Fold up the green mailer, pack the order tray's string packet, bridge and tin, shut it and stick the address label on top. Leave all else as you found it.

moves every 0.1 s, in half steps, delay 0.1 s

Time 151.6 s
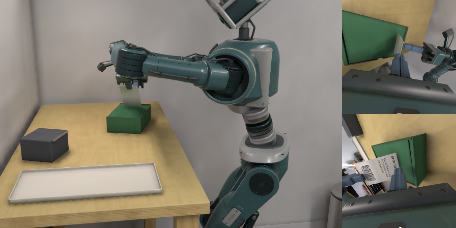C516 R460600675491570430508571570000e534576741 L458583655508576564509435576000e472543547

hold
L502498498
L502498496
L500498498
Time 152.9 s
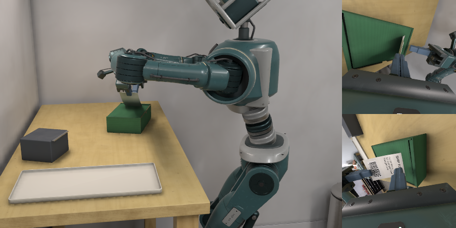C516 R460600675491570430508571570000e534576741 L457591652508575566509434574000e472548544

R491502428 L498546476508500498500e510524470
R491520426 L500542484e506522482
R494530442 L498532490502500500500e504520488
R496532462 L498524494e502514494
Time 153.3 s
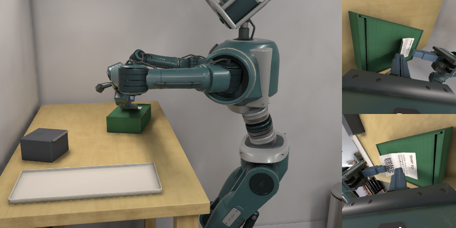C516 R458601661492571430509571570000e527577735 L457601647508571570509430571000e474554537

R498530480 L500514498e500504500
R498526494 L500512498
R500518500
hold
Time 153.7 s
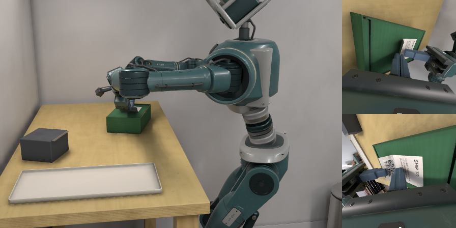C516 R458607655491570430509571570000e526580733 L457603646508570571509428569000e474556536

hold
L498502500500500500500
hold
hold
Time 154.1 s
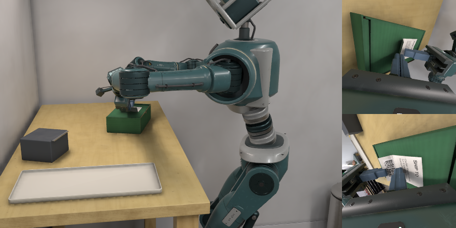C516 R458607655491570429509571570000e526580733 L457603646507569572510428569000e475556536

hold
L498502500500500500500
hold
hold
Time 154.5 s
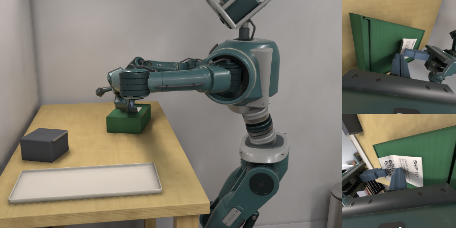C516 R458607655491570429509571570000e526580733 L457603646507569572511428568000e475556536

hold
L498502500498498498511
L498506498496498496500
L498508498494500496500
